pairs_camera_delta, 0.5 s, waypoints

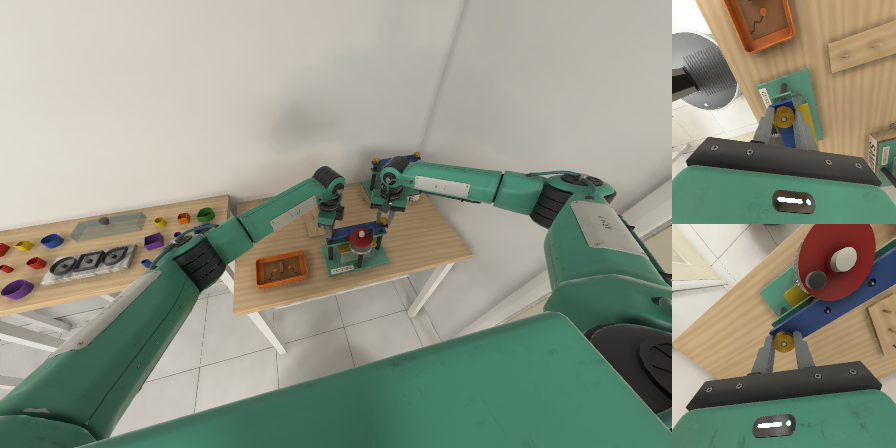R 172 -14 807, 0 66 75, -98 -14 12, 28. L -21 23 773, 0 66 75, 24 -73 64, 29. Base. Camera 1585, 0 -66 -75

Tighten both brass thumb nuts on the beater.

R: position x=+0 y=+0 z=+0 rotation rx=+0.0 ry=+42.9 rz=+48.2 grip=-28 | L: position x=+0 y=+0 z=+0 rotation rx=+0.0 ry=+43.1 rz=+48.7 grip=-10 | base forward=+0 left=+0 turn_left=+0.0
